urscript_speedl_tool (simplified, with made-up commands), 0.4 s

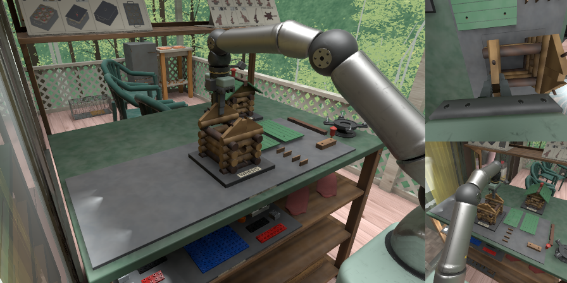R 22 320 892, 0 100 0, 55 0 -83, 14. Camera 504, 0 44 90, 100 0 0

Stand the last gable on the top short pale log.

speedl(in_tool([0.000, 0.000, 0.024, 0.00, 0.00, 0.00]), a=5)
rq_move(240)
